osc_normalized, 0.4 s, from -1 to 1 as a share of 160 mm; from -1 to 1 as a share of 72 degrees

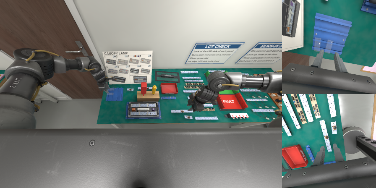R 355 -351 142, 0 0 -100, -100 -1 0, 27. L 539 286 86, 0 0 -100, -100 1 0, 34. Base. Camera 116 0 782, 48 0 -88, 0 -100 0

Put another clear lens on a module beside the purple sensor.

[0.000, 0.000, 0.000, 0.000, 0.000, 0.000, 0.50, 0.007, 0.003, -0.018, 0.000, 0.000, 0.000, 0.38, 0.000, 0.000, 0.000]
